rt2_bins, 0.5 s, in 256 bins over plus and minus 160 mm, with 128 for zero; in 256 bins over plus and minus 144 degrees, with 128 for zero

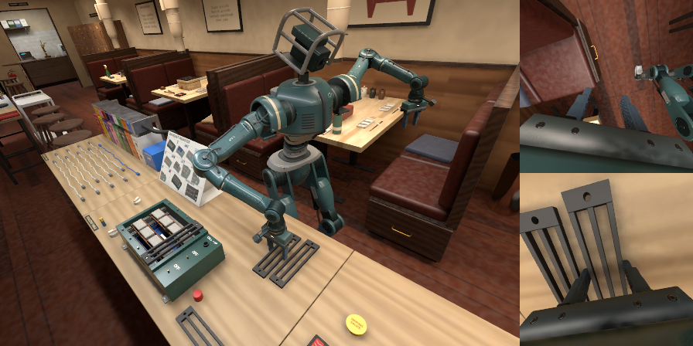R 337 -388 13, 0 0 -100, -96 -29 0, 58. L 222 536 240, -1 1 -100, -26 -97 0, 52. Base. Camera 914 -737 814, -74 40 -54, 52 85 -9

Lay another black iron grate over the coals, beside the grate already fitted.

0 117 115 169 128 128 128 142 128 128 128 128 128 128 134 128 128 128
